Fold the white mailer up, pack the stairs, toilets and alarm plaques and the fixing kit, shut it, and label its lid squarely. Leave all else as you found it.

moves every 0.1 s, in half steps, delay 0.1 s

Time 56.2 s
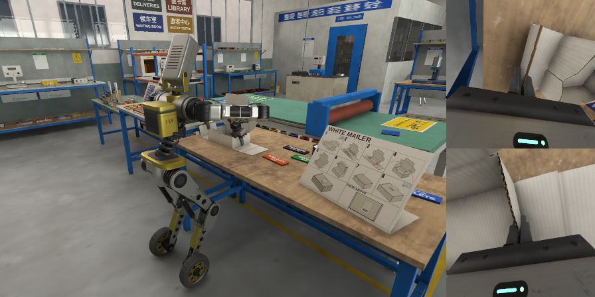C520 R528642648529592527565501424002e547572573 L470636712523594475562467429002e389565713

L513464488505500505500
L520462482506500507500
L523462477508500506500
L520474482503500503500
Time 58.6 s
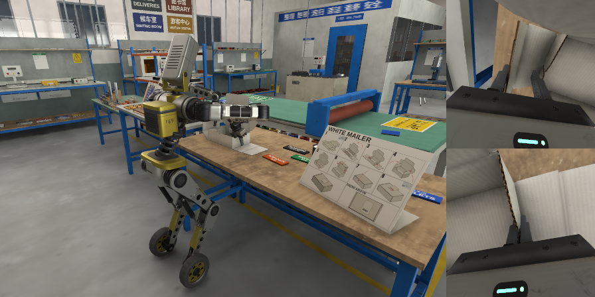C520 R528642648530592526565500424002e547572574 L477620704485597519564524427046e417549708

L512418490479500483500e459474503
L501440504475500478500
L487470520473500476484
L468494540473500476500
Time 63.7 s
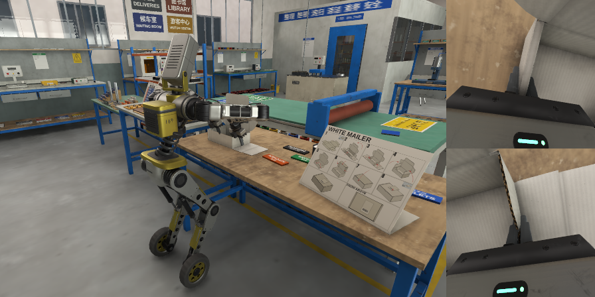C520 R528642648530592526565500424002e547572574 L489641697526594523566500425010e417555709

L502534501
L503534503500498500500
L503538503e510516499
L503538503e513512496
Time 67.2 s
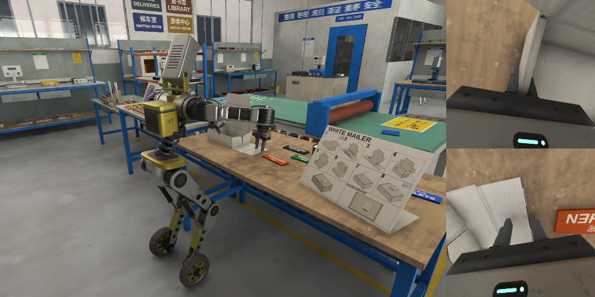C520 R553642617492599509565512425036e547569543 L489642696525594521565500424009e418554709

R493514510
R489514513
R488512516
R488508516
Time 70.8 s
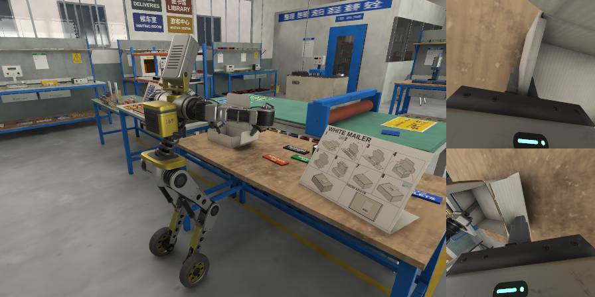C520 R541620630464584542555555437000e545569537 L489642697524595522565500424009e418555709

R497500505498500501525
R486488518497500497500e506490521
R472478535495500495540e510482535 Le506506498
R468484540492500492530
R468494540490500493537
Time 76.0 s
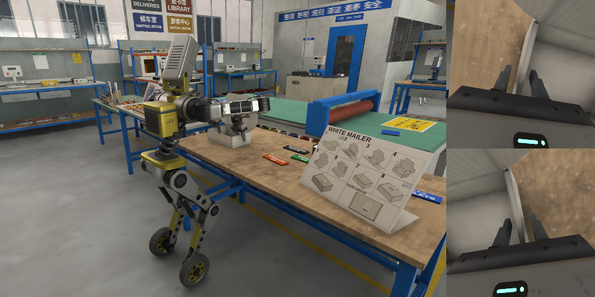C520 R527632647524595521565500424039e547561574 L487631695525594522566500425039e413549709

R490434480497504503511 L484434486499500502500
R537460461498524507500 L489462491
R587488439499546511510 L497490497
R609502428499556511500e505506413
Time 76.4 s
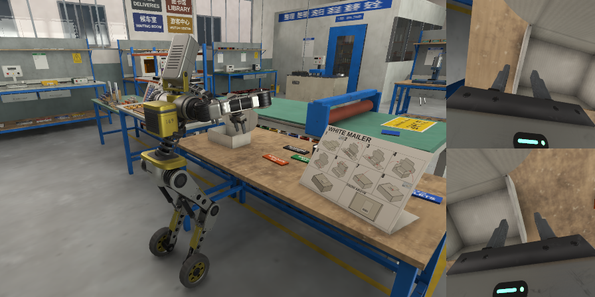C520 R528619642523596518559501419055e547554568 L483617692524595521566501425044e408542708

R611504428499556511511e499502421
R609502430498556509500
R609502428498558507506
R609502428497558505500
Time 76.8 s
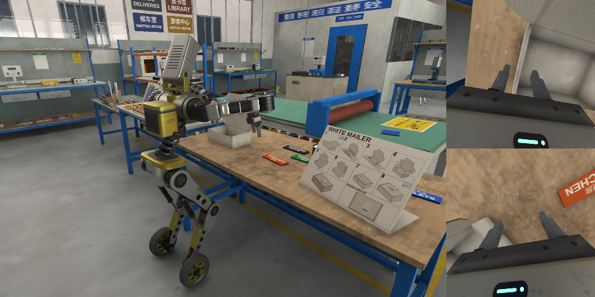C520 R553619626521597508520504402076e548556550 L483617692523595521566501425044e408542708

R609502428497558503500
R609502428496558501500e497504482
R609500428496556499500e498498492
R609502428495556497500e502500506
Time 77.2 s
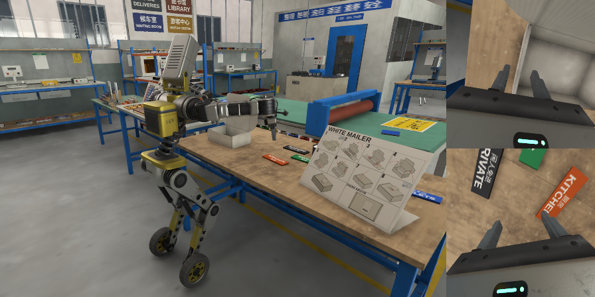C520 R577619610518598497475502403082e547558543 L483618692523595521566501425044e408542708

R607508431495558495500e505506519
R592532441495558495500e506512529
R573552455496552493500
R541540476496530495500
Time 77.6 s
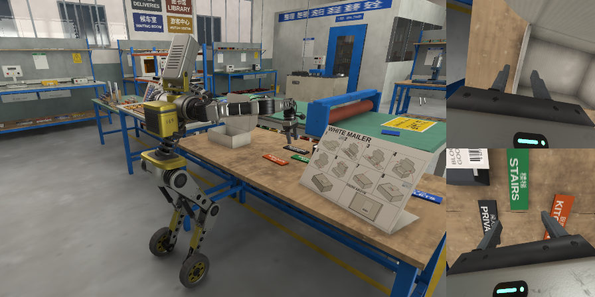C520 R600622595516598486435499424082e547559546 L483618692523595521566501425044e408542708

R513514494
R501500502499500498500
R499500502
hold
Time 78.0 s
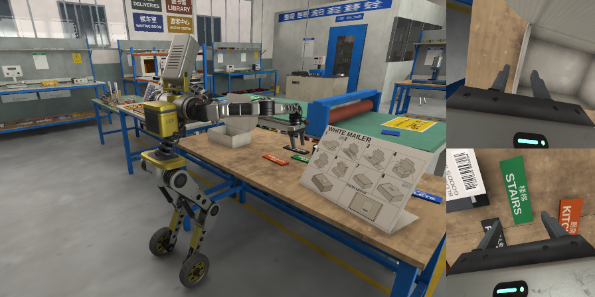C520 R605627591515597482425500433082e548561549 L483618692523595521566501425044e408542708

hold
hold
R500500500
R498498499 L499498498
hold
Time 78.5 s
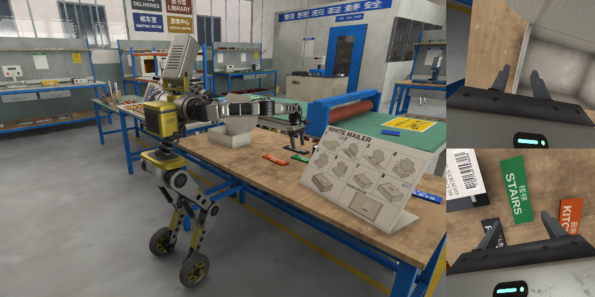C520 R605627591516597482426500433082e548561549 L483618692523595521566501425044e408542708

hold
hold
R505530495
R507560490
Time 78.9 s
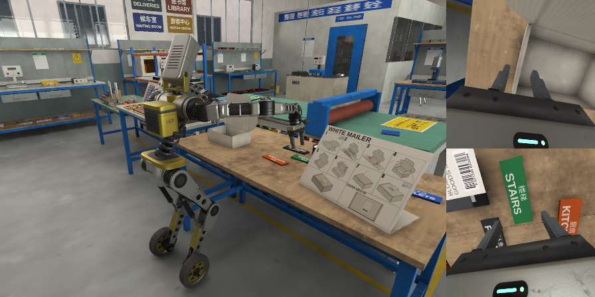C520 R605627591516597482426500433082e548561549 L483617692523595521566501425044e408542708

R507572490
R506566492
R503546497
R500526500
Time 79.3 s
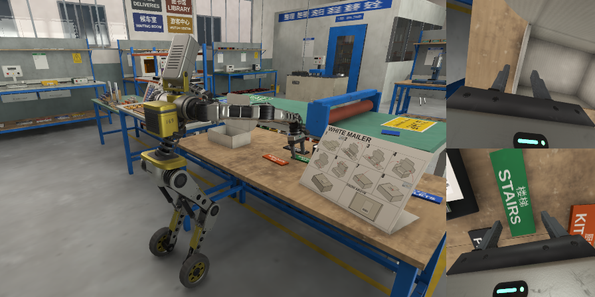C520 R606642589516597482425499433082e548567550 L483617692523595521566501425044e408542708

R498512501
hold
hold
R499504498500500500460
R499506498500500500460
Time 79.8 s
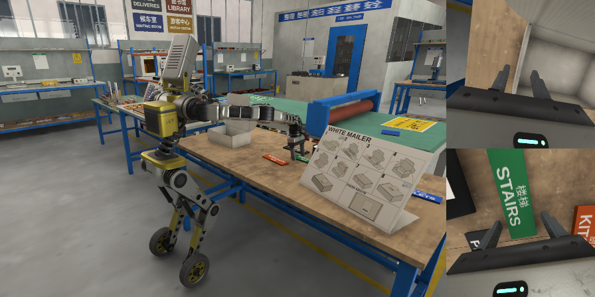C520 R606643589516597482426500433082e548569551 L483617692523595521566501425044e408542708

R500506500500500500460
R500506500500500500490
R500506500500500500490
R500506500500500500490
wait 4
R477464500 L460494521e452496505
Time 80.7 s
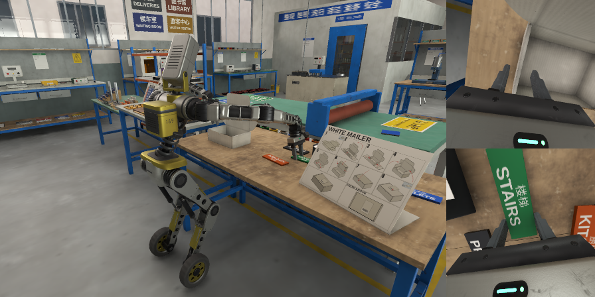C520 R606643589516597482425500433054e548569551 L483617692523595521566501425044e408542708

R454424500501496502500 L420488541e399502509
R443396495500470508500 L401484548e379514505
R440398492499442517500 L403486548e376524495
R425416508497430519500 L407486547e376542487
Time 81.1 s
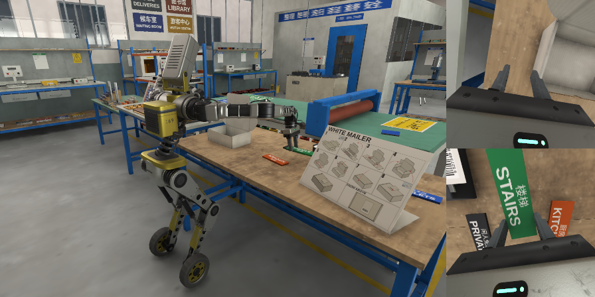C520 R596627589515598485437497422054e547563541 L466615700524595521566500425044e390543709

R407436530499428519500e488476472 L412488543e389554481
R396448543499426517500 L445494528
R393456548500426516500 L482500509
R396460550502426516500
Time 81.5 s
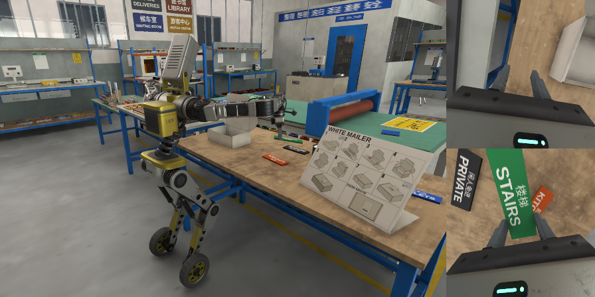C520 R576614595509599491488492401054e544558534 L451613707524595521566500425044e368552706

R394460550504426513500
R392458553505426511500e503480518
R394460552507426510500e504478524
R394460550507424510500e506480529
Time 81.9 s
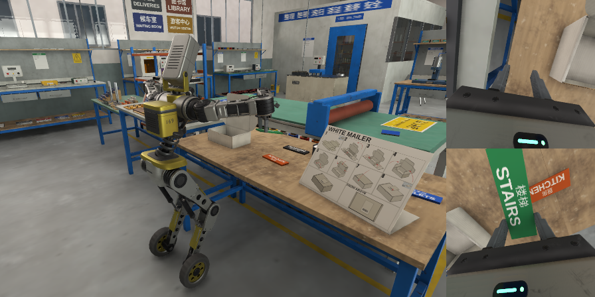C520 R553605606503600497544496410054e544555536 L452613707523595521566501425044e368552706

R394460550509424510500e506478538
R394460552510426507500
R395462556510426506500
R402476567512424505500
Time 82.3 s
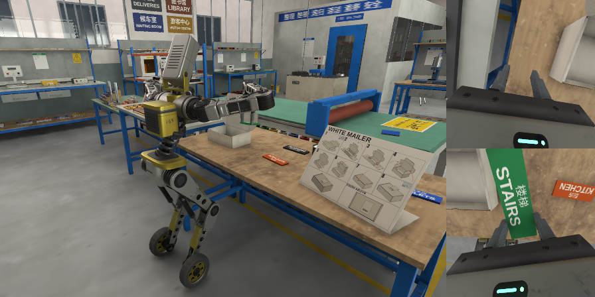C520 R527596619496600504589505454054e546549547 L452613707523595521566501425044e368552706

R414494580514426504500
R440522591515426502500e502502589
R466548601516426500500e501518585
R487564603516426500500e500538581
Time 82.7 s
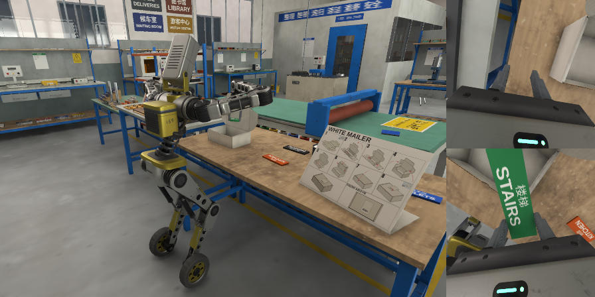C520 R514598636491599510600509503054e547548561 L452613707523595521566501425044e368552706

R499570602518428499500e496550576
R503572601520428497500e491550571
R503568593521432494500e487546564
R503542557513458496500e491530536
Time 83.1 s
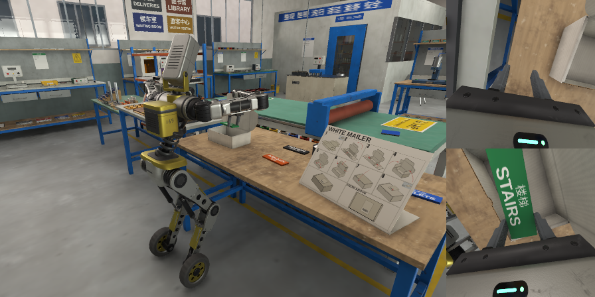C520 R513616660484597517579502561054e545560582 L452613707523595521566501425044e368552706

R503514520e497510511
hold
hold
R500544500
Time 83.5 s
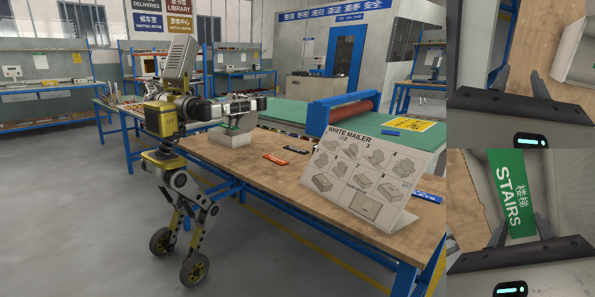C520 R513617662484597518576500565054e544562584 L452613707523595521566501425044e368552706

R501590502
R501608502
R500598500e495544505
R499566498e497526503
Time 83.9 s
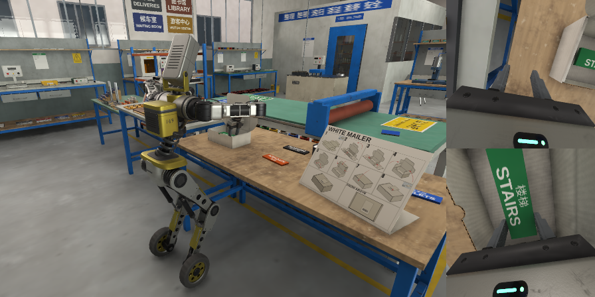C520 R513636662484597518576501565054e544570585 L452613707523595521566501425044e368552706

R500532500502500499516
R500512500
R500504500
hold
